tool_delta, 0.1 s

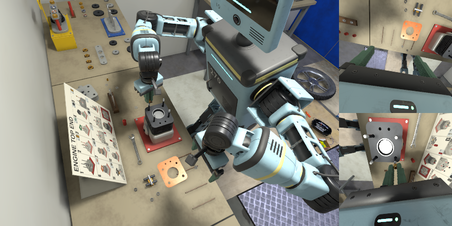R -34 685 572, 0 100 0, -78 0 -63, 10. L 166 631 262, 0 100 0, -40 0 92, 110. Base. Camera 920, 7 81 59, 100 -8 0

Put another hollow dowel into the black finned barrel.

R500500502500500500490 L500500500
